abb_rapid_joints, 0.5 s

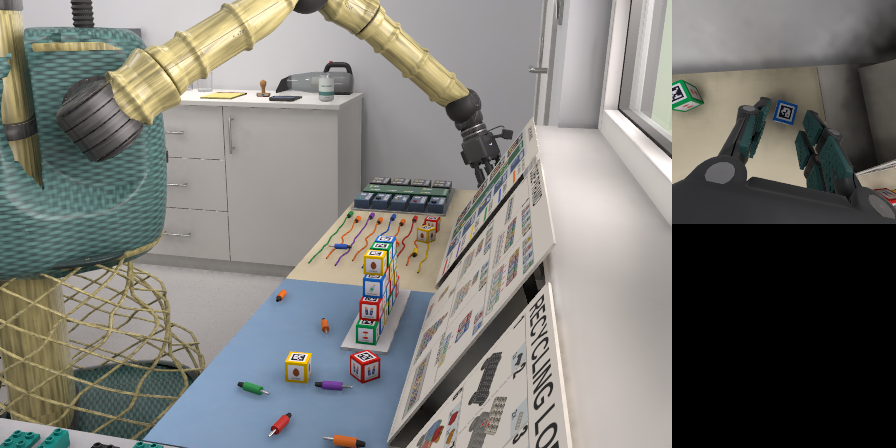R joints 124 -13 -5 74 -22 -39 -100, 971 -197 759, 28 -38 -88, -81 -58 0, 44. Torso joints 432. Base. Camera 111 -1583 1168, 29 91 -29, 95 -30 0
MoveAbsJ [124.2,-12.6,-4.6,73.5,-22.4,-39.5,-100.2], vmax, fine, tool0;
g_MoveTo 44.4;
Set_torso [432.2];
Set_base [0.0,0.0,0.0];

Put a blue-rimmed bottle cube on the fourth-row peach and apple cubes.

MoveAbsJ [122.5,-13.0,-5.1,73.7,-22.8,-37.9,-99.1], vmax, fine, tool0;
Set_base [0.0,0.1,0.0];
